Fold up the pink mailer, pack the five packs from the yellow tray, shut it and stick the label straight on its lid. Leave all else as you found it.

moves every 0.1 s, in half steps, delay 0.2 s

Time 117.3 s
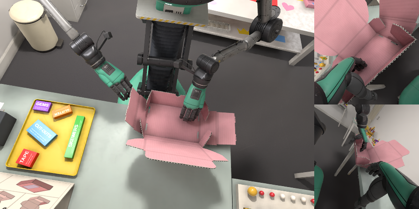C565 R483675347518597487581478446084t515490624i521590626m504589625r488591622l472595607e402584409 L550688336504599510529489595085t515503625i521403625m504403625r487403622l472402606e625635403

R508488462502478504500t500511500i500489500m500495500r500489500l500487500
R510492463502478502500t500510500i500495500m500495500r500495500l500490500
R512494465502478500500t500511500i500496500r500496500l500495500
R514494465500478500500t500511500l500498500
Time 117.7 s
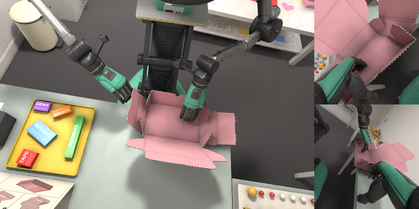C565 R484673341516598492589482457056t515504625i521576626m504575625r488576622l472580609e403586403 L550688336504599510529489595085t515503625i521403626m504403625r487403622l472402606e625635403

R514496465500478500500t500511500
R516496469500478498500t500503500i500497500m500499500 Lm501491501
R517496471498480494500t500508498i500494498m500497499
R517498477497484488500t500501500i501500500m500501500
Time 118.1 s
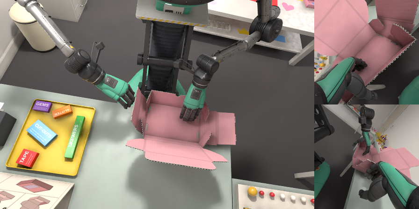C565 R486672334517598495594483472040t515517625i521572626m504572625r488572622l473575609e405589396 L550688336504599510529489595085t515503625i521403626m504403625r487403622l472402606e625635403

R513500479497486486500t500502500
R513502485497490482500 Lm500491500
R513502489497494480500i500501500m500502500
R512502495499498484500
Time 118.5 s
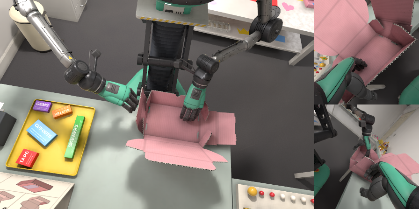C565 R490671330524597496596476484035t515521624i521571625m504571625r488572622l473575609e408593391 L550687336504599510529489595085t515503625i521403626m504403626r487403622l472402606e626635403

hold
R502500498
hold
Lt500498500
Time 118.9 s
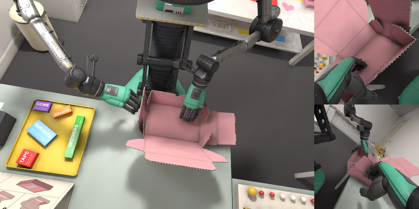C565 R492671328534594495593465487035t515521624i521571625m504572625r488572622l473575609e409597390 L550688336504599510529489595085t515503625i521403626m504403625r487403622l472402606e626635403

Lt502488501m500495500
Rm500501501 Lt502482502
Lt501483501
Lt501483501
Lt501483500
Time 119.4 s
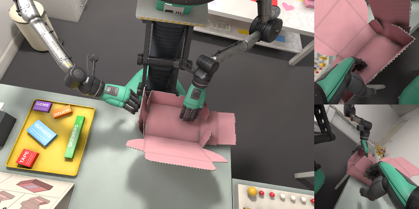C565 R492671328534594495593466487035t515521624i521571625m504573626r488572622l473575609e409597390 L550688336504599510529489595073t517491626i521403626m504403625r487403622l472402606e626635403

Lt501483499m500497501
Rm500500499 Lt501483498
Lt501483497
Lt501487497
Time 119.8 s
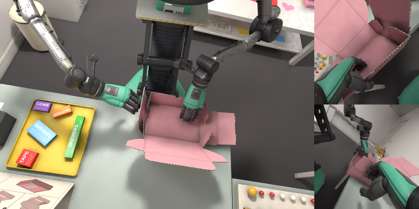C565 R492671328534594495593466487036t515521624i521571625m504573626r488572622l473575609e409597390 L550688336504599510529489595053t518472626i521403626m504403625r487403622l472402606e626635403

hold
Lt499504500
Lt498507500
Lt498507500
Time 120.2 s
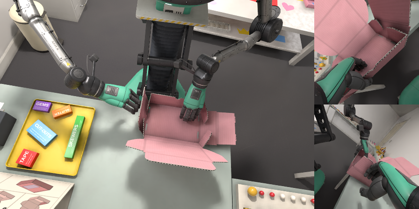C565 R492671328534594495593466487035t515521624i521571625m504572625r488572622l473575609e409597390 L550688336504599510529489595045t518463625i521403626m504403625r487403622l472402606e626635403

R510500498500500498500 Lt498507500
R522498495500500492500m499500500 Lt500499499m500496501
R526496493497500488500 Lt501495500m500498501
R522498493497500488500m500500501
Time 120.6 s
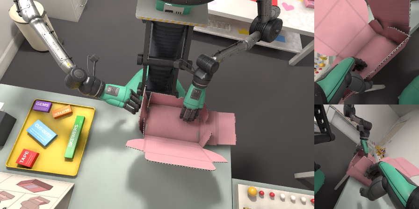C565 R494671328535593495593464487035t515521624i521571625m504572625r488572622l473575609e409597390 L550688336504599510529489595053t516471625i521404626m504404625r487403622l472402606e626635403

R518500497497500486500 Lt501490498
R516500497499500486500 Lt501492498
R514500497499500486500e506510498 Lt500495499
R514500497497500486500 Lt500497499m500499500
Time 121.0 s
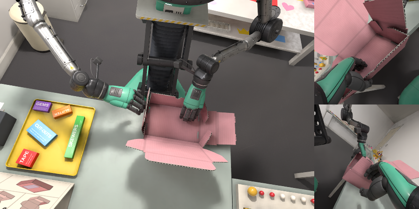C565 R498670327544590493589455488035t515521624i521572625m504571626r488572622l473575609e410600390 L550688336504599510529489595046t517465624i521404626m504404625r487403622l472402606e626635403

R514502497497500486500m500502500 Lt499500499
R514506497497500486500 Lt499503500
R514508497499500486500
R514510495499500486500m500502500 Lt500497499
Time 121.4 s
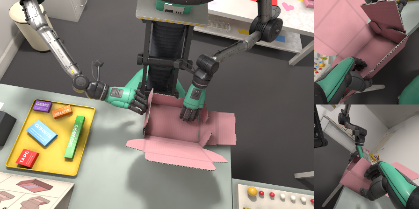C565 R501670327553585492584447488035t515521624i521572625m504571626r488572622l473575609e412603390 L550688336503599510529489595047t517465624i521403626m503403625r487403622l472402606e626635403

R516512497499500488500 Lt501494498
R516514497497500488500 Lt501495499
R522516497500498494500 Lt501493498
R526516495500498504500
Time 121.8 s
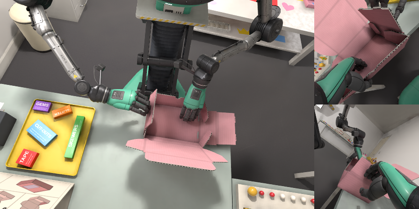C565 R504671326560579491578439489035t515521624i521571625m504572625r488572622l473575609e414608390 L550688336503599510529489595047t517465623i521403626m503403625r487403622l472402606e626635403

R522514495500500508500
Ri500502500
R506506498
Ri499504501
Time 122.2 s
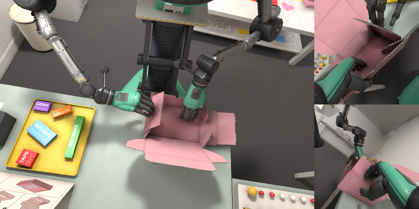C565 R508673326560579491578439490034t515521624i521570625m504572625r488572622l473575609e416610388 L550688336503599510529489595047t517465623i521402626m503402624r487403622l472402606e626635403

hold
R496500500502500500500
R484492501i500505501
R476486501500500504500i500505501
R476484501500500510500i500504501
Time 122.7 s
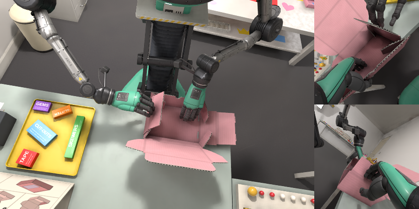C565 R508673326561579491578439489034t515521624i521570625m504572625r488572622l473575609e416610388 L550688336503599510529490595047t517464623i521402626m503402624r487403622l472402606e626635403

R476486501503500516500
R474488501503502518500i500499500
R470490501503502520500i500497499
R464492504503500520500m500500501
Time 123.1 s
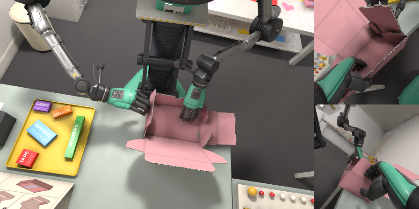C565 R503670327556583492582443489037t515521624i521575626m504572625r488572622l473575609e413605390 L550688336503599510529489595047t517464623i521403626m503403624r487403622l472402606e626635403

R456494504503500520500
R448494505503500518500
R442496507503500516500
R436498505503498512500m500500499
